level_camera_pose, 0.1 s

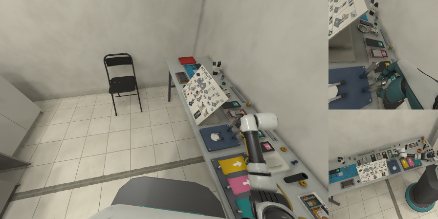R 474 616 389, 1 100 0, 55 0 84, 20, tips 15 30 124, 24 65 126, 6 65 125, -10 41 63, -22 39 57. Base. Camera 783, 0 76 65, 100 0 0
R619654347501600500555500584020t500500500i500500500m500500500r500500500l500500500 B500500500

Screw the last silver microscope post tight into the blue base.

R619654347500600500509500600020i500499500r500500502l500500501
